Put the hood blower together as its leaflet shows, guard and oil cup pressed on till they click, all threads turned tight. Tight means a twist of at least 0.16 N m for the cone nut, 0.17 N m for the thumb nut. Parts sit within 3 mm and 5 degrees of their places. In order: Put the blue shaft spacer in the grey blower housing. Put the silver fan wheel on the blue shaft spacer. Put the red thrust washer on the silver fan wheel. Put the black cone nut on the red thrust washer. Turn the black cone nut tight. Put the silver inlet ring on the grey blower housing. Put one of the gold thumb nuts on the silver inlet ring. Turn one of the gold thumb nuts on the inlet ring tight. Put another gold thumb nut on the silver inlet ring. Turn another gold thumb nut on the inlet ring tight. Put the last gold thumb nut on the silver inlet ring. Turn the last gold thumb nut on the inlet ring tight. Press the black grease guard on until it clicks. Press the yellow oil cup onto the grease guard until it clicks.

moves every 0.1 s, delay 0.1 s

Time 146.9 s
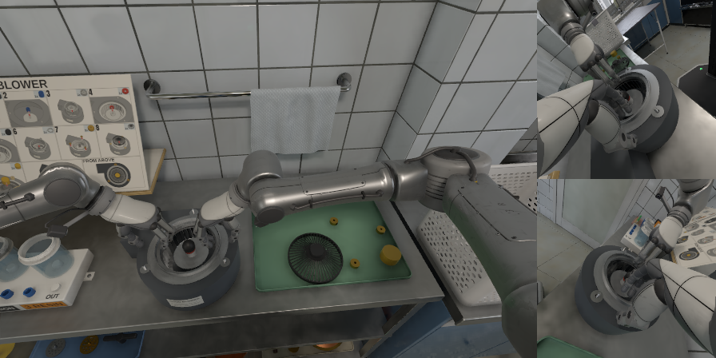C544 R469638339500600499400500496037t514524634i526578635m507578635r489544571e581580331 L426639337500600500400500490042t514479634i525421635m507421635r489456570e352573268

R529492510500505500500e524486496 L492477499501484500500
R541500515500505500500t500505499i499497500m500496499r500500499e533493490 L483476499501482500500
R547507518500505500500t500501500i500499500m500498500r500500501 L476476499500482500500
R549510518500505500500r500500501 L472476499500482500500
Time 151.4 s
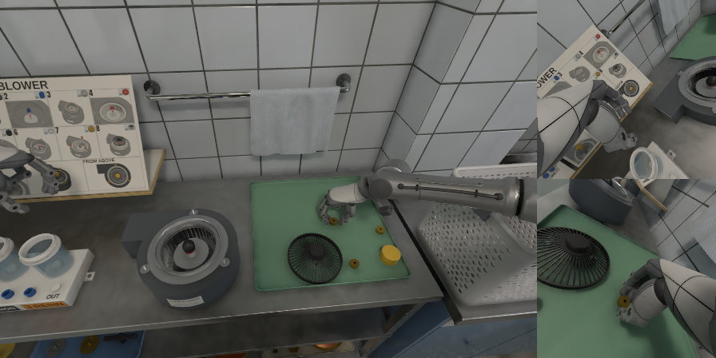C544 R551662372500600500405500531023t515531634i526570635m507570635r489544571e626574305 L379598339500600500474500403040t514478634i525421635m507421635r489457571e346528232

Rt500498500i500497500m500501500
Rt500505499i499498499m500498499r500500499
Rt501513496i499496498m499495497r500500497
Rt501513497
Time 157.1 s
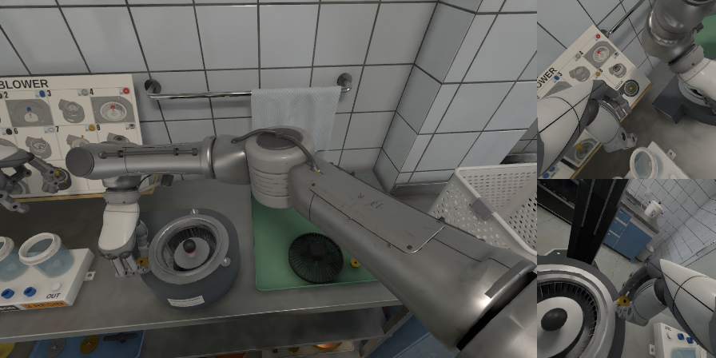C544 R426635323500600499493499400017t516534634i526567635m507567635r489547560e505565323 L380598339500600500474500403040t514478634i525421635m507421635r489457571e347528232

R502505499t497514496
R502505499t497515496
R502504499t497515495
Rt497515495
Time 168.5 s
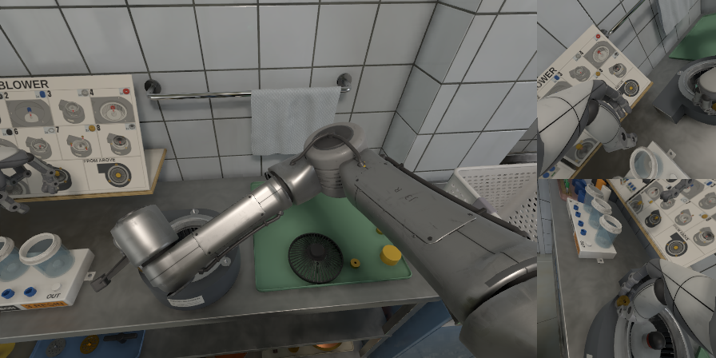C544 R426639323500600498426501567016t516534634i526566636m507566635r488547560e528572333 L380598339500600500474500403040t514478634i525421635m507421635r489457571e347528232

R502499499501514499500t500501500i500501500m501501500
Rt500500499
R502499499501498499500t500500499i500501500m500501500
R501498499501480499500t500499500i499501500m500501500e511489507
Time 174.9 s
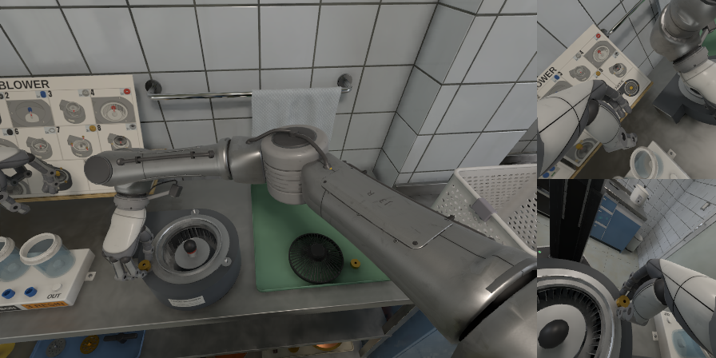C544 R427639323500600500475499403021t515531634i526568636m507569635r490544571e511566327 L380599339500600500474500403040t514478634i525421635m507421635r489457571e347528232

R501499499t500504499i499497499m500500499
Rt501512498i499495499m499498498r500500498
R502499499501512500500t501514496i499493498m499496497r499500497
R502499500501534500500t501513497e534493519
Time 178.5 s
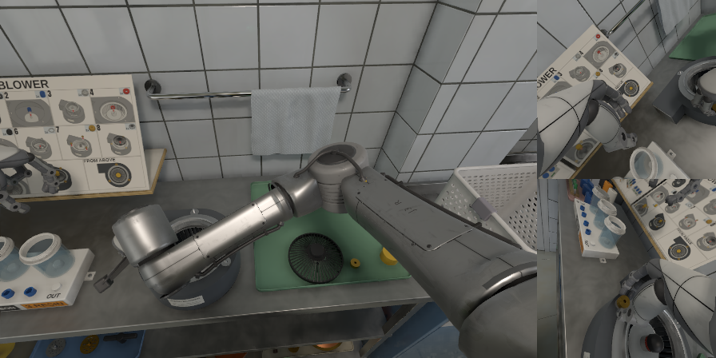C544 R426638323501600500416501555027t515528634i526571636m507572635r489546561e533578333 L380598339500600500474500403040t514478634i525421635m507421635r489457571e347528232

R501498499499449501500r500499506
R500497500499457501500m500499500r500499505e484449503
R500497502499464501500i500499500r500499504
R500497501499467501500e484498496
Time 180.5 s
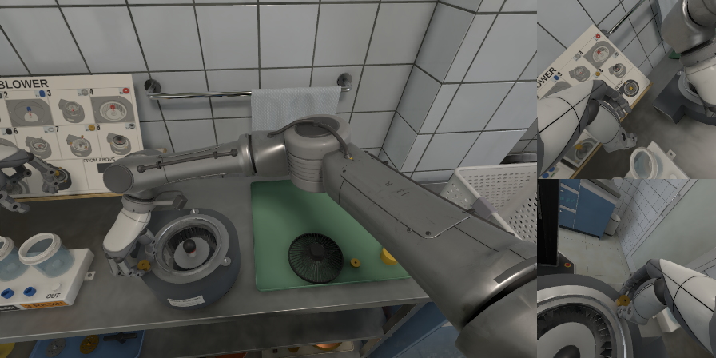C544 R426639323501600501444501417018t516533634i526567635m507567635r489544566e522564332 L380598339500600500474500403040t514478634i525421635m507421635r489457571e347528232

R501499499500536502500t501518495r500501497
R501499500500528502500t501518495m500493497r500501497e499465499
R502499499499524501500t501518494e507493502
R502499498499524501500t501518494r500501499
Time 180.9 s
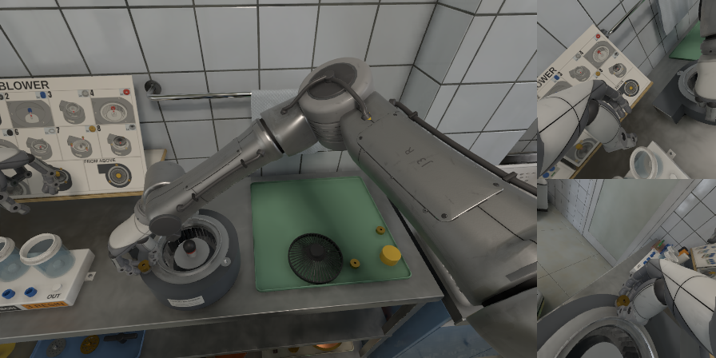C544 R426639324501600500405501470017t516533634i526567635m506566635r489545562e526545335 L380598339500600500474500403040t514478634i525421635m507421635r489457571e347528232

R502500497500534500500t501518494r500501499
R502500498500547500500t501518494r500501499
R501499499501554501500t501517495e503557494
R501499499501556501500t501517495
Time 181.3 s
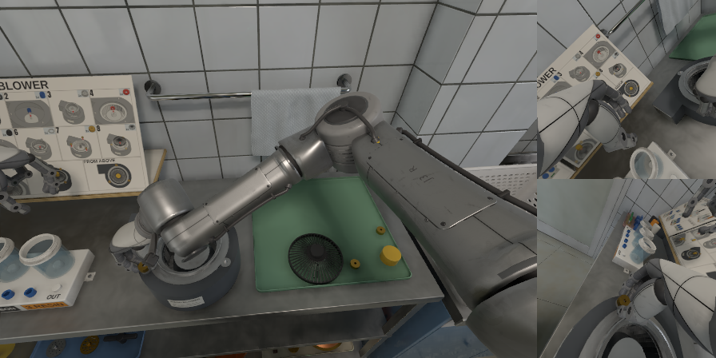C544 R427639323501600499402501521017t516534634i526568635m507567635r489546560e534563336 L380599339500600500474500403040t514478634i525421635m507421635r489457571e347528232

R501499499501555500500t501517495e469531484
R501499499501554499500t501514496i498492498m500494498
R501499499501536499500t500506498i499497499m500497499
R501499499501514499500t500501500i500501500m500501500
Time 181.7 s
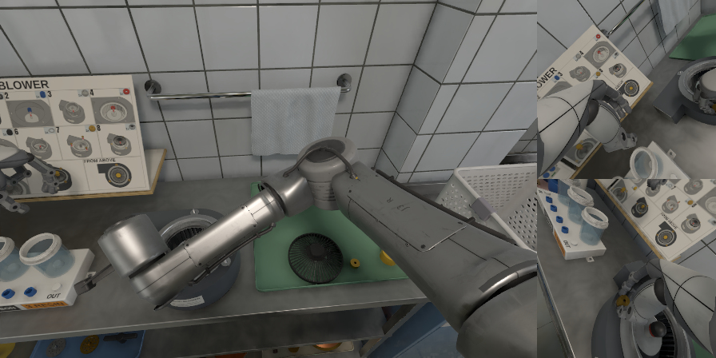C544 R427639323499600499449501586017t516533634i526567635m507567635r489546560e525578331 L380598339500600500474500403040t514478634i525421635m507421635r489457571e347528232

Rt500500499
R502498499501498499500i500501500m500501500
R501498499500481499500t500500499i500501500m500501500e511488508
R501498500500459499500t500498500i500503500m500503500
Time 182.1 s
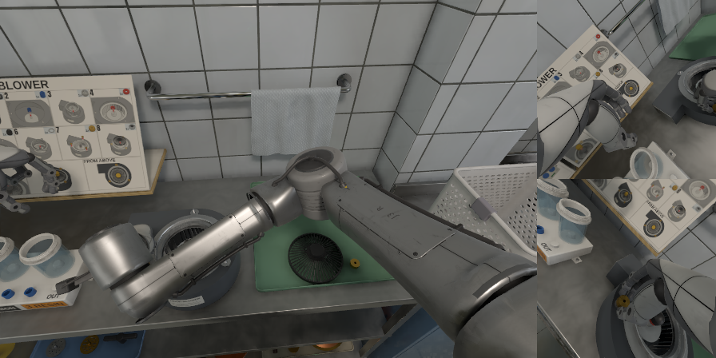C544 R427639323499600499460500592021t515531634i526569635m507568635r489546560e522579329 L380598339500600500474500403040t514478634i525421635m507421635r489457571e347528232

R502498500500448500500t499495501i500505500m500505500r500499502e532475517
R502497500499446501500i500504500m500504500r500499506
R502498499499446501500t500498500r500499506e515459511
R501498499499447501500r500499506
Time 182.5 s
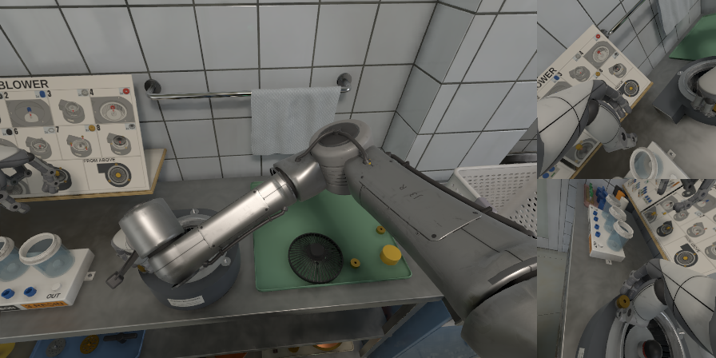C544 R426638323501600500410501543029t515528635i526573636m507573635r489545562e533568335 L380598339500600500474500403040t514478634i525421635m507421635r489457571e347528232

R501497500498456501500r500499505
R500496502499469501500r500499504e477453493
R500497502500475501500i499500500r500499503e485486495
R501499500499476501500e499520501
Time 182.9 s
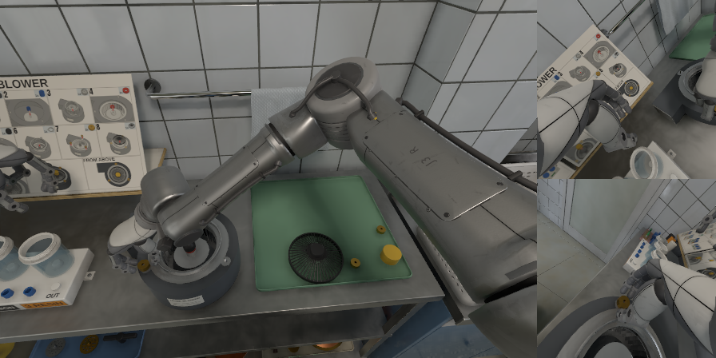C544 R427638323501600500402501480029t515528634i526574635m507573635r489544570e528545335 L380598339500600500474500403040t514478634i525421635m507421635r489457571e347528232

R501499498499472500500e505552501
R502500498500463499500
R502501498500455499500t500500501i500498500m500499500
R501500498499450500500t500502501i500495500m500495500
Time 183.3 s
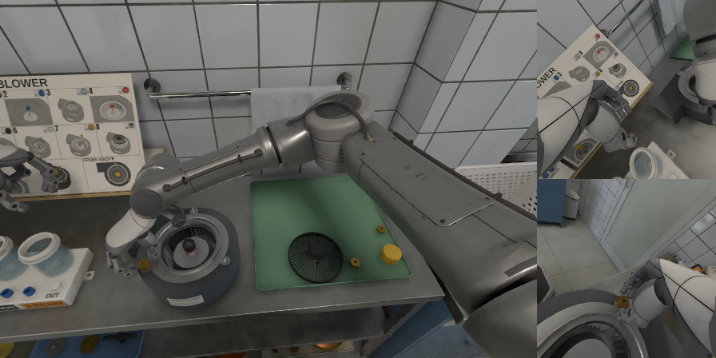C544 R426637324500600500416500446028t515530634i525574635m507574635r489543571e527560335 L380597339500600500474500403040t514478634i525421635m507421635r489457571e347528232

R501500497499451499500i500495500
R501500497500468499500t501505500i500495500m500495500
R501500498500488499500t500501500i500495500m500495500
Ri500495500m500495500
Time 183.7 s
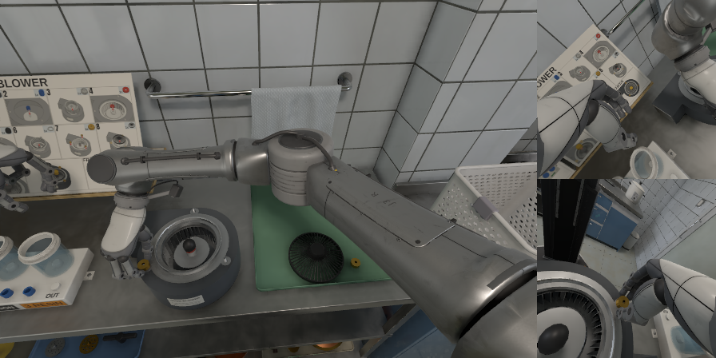C544 R426638323499600499473499404022t515530635i525568636m507569635r489543571e513569327 L380597339500600500474500403040t514478634i525421635m507421635r489457571e347528232

Ri500499500m500495500
R502499499501500499500t501509498i500497499m500498499
Rt502516496i499494498m500496498r500500497
R502500499500503500500t502516496m500496497e499495500
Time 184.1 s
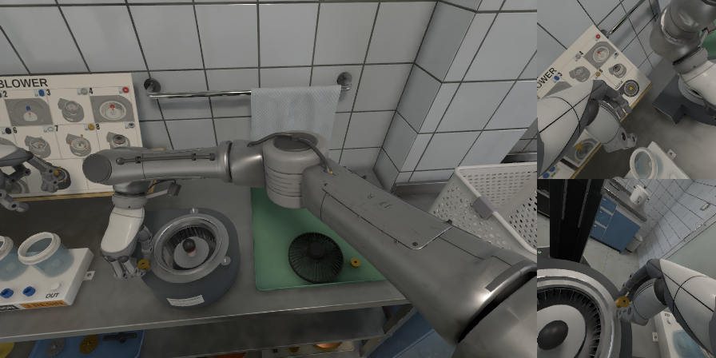C544 R426638323500600499475499403019t515530635i526567636m507566636r489543571e511569326 L380597339500600500474500403040t514478634i525421635m507421635r489457571e347528232

R502499499500523500500t501515496i499494498r500500497e520490512
R502499500501543500500t502516495i499493497m500495497r500500497
R503499500500549500500t502517495i499492497m500494498r500500497e540480520
R502499499500546501500t502518495i498490497m500493497r500500497
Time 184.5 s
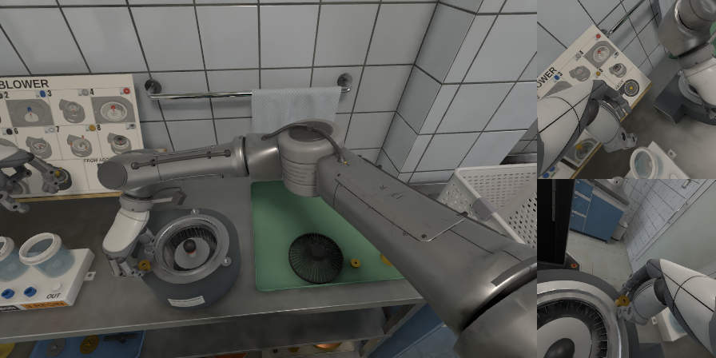C544 R426639323501600501445501417017t516533634i526567636m507566635r489543567e520565331 L380598339500600500474500403040t514478634i525421635m507421635r489457571e347528232

R501499499500541501500t501517495r500501497e514458508
R502499499500534501500t501517495r500501497e502458502
R502499498500528501500t502517495r500501497e503478501
R502499497499526501500t502517495e514509504 Le499502503
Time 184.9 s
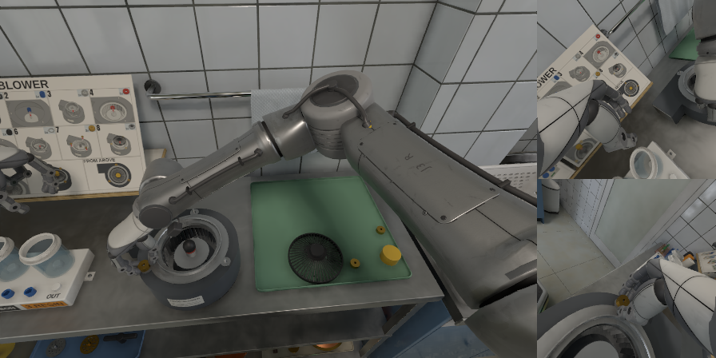C544 R426639324502600500409502459017t516533634i526567636m507566635r489544564e526548335 L380598339500600500474500403040t514478634i525421635m507421635r489457571e347528232

R503500497499531501500t502517495r500501498
R503500497500542501500t502518495
R502499498501550501500t502517495m499492497r500502499
R501499498501554501500t501516495e491550489
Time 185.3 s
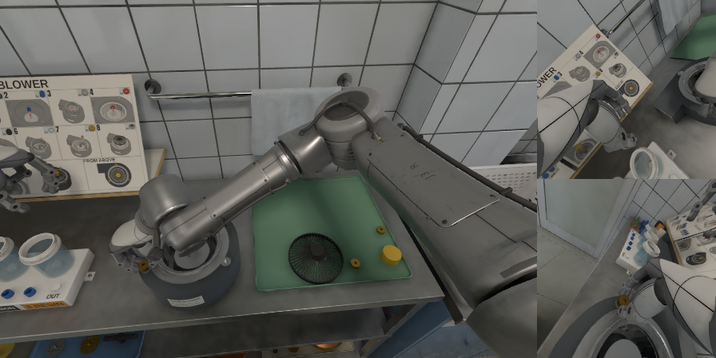C544 R427639323502600499401502512017t516534634i526567636m507567635r489545561e535561336 L380598339500600500474500403040t514478634i525421635m507421635r489457571e347528232

R501499498501555501500t501516495
R501499499501555500500t501516495e465527482
R501499499501547499500t501510497i499493498m500495498
R501499499502525499500t500502500i500499500m500499500
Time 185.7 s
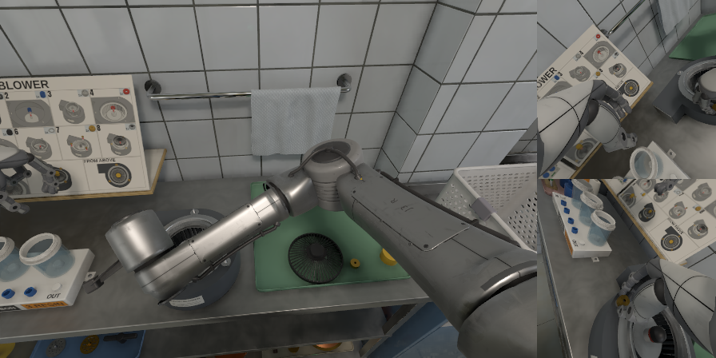C544 R427639323500600498433501574016t516534634i526567636m506566635r489547560e527578331 L380598339500600500474500403040t514478634i525421635m507421635r489457571e347528232

Rt500500499i500501500m500501500
R502498499501500500500t500500499m500502500
R501498499500491500500i500501500
R501498499500470500500t500499500i500501500m500502500e520485512
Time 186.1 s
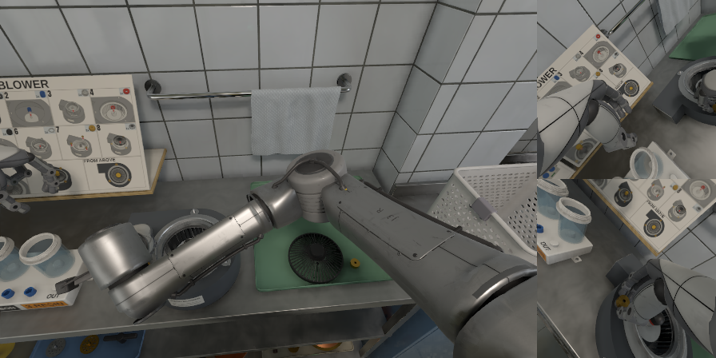C544 R427639323500600499460500592020t515532634i527569636m506567635r489547560e522581329 L380598339500600500474500403040t514478634i525421635m507421635r489457571e347528232

R501498499500453500500t499497500i500504499m500504500
R501497500500446501500t499495500i499506499m500506500r500498504e530474516
R501497500499445501500t499497500m500504500r500499505
R501497499498447501500i499502500r500499506e505453509
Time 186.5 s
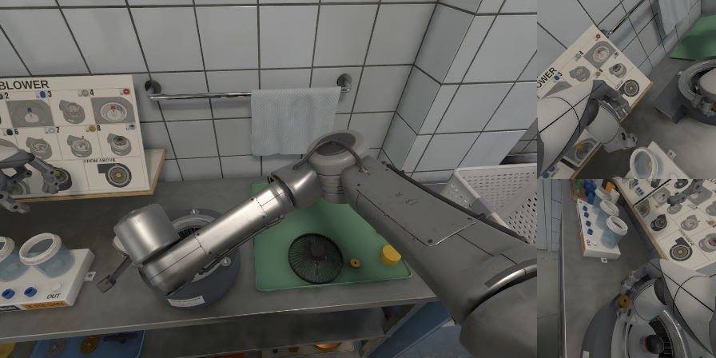C544 R427639323501600500415501552027t515529634i526572635m506572635r489546561e533572334 L380598339500600500474500403040t514478634i525421635m507421635r489457571e347528232

R501497499498451501500r500499506
R500497500499462502500i500499500r500499505
R500497502499471502500m501500500r500498504e477461493 Le500503502
R500497502500475501500r500499502e488498497
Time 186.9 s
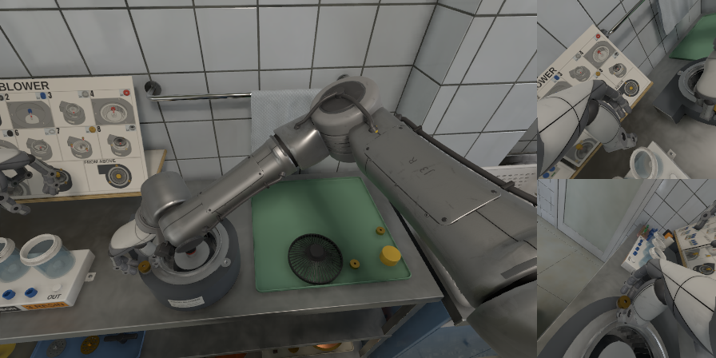C544 R427640323501600500401501484029t515528634i525574635m506574635r489544569e530550336 L380599339500600500474500403040t514478634i525421635m507421635r489457571e347528232

R501498499500474500500e501534500 Le499505501
R502499498499467500500e499559497
R502500498499458500500
R501500499499452500500t500501501i500497500m500497500
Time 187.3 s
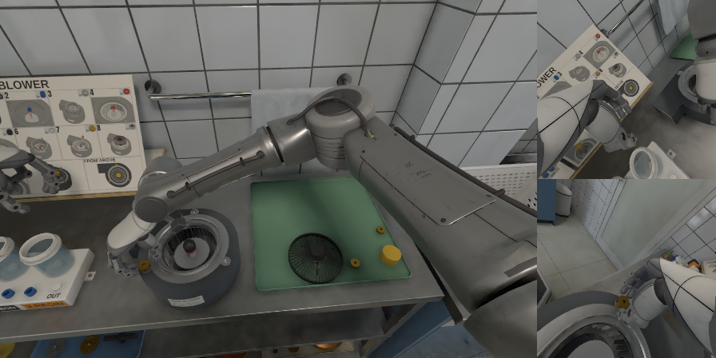C544 R426638324500600500417500444028t515530634i526574635m507574635r489543571e528559335 L380598339500600500474500403040t514478634i525421635m507421635r489457571e347528232

R500502498500447499500t500501501i500496500m500495500e445516473
R500501497500459499500t500502500i500496500e450499476
R501498497500481499500t501504500i500496500m500495500
R502498498500495499500t500499500i500496500m500495500
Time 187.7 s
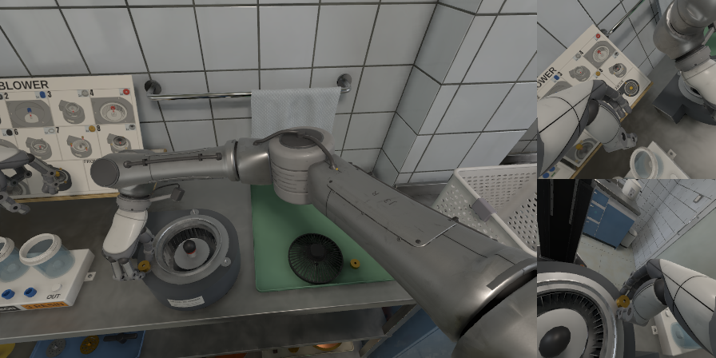C544 R426639323499600500471499404023t515531634i526570635m507569635r489543571e512567327 L380599339500600500474500403040t514478634i525421635m507421635r489457571e347528232

Ri500496500m500495500
R502499499i500495500m500501500
Rt500501500i500495500
Rt500505499i500499499m500497499
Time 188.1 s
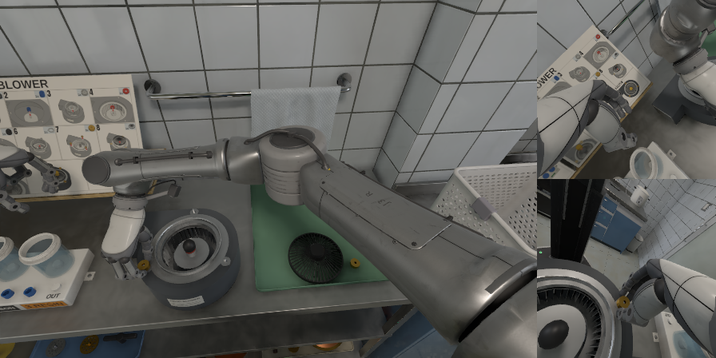C544 R426639323500600499475499403020t515529634i526566636m507566636r489543571e510567326 L380598339500600500474500403040t514478634i525421635m507421635r489457571e347528232

R502499500500515500500t501511497i499497498m499493498r500500498
R502499500501537500500t501511497i499496498r500500497e535490520
R502499500501548500500t501511497i498494498m499494498r500500497
R502499500500548501500t501512497i498493498m500494498r500500497e532468516
